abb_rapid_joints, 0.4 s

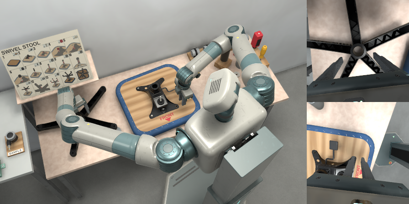R joints 71 33 -99 128 -116 84 18, 420 -110 140, 1 1 -100, -98 20 -1, 25. L joints 83 39 -118 60 103 -60 19, 713 419 91, 0 0 -100, 1 -100 0, 122. Torso joints 756. Base. Camera -286 512 1784, 42 -26 -87, -58 -82 -4
T_ROB_R: MoveAbsJ [71.0,33.4,-99.0,128.0,-115.5,84.5,18.3], vmax, fine, tool0;
T_ROB_R: g_MoveTo 24.6;
T_ROB_L: MoveAbsJ [83.4,38.5,-117.9,59.5,102.7,-59.8,19.3], vmax, fine, tool0;
T_ROB_L: g_MoveTo 122.0;
Set_torso [756.2];
Set_base [0.0,0.0,0.0];

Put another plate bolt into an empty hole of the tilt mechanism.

T_ROB_R: MoveAbsJ [69.4,50.7,-103.1,135.9,-120.9,80.0,10.8], vmax, fine, tool0;
T_ROB_R: g_MoveTo 24.3;
Set_base [-0.1,0.0,0.0];
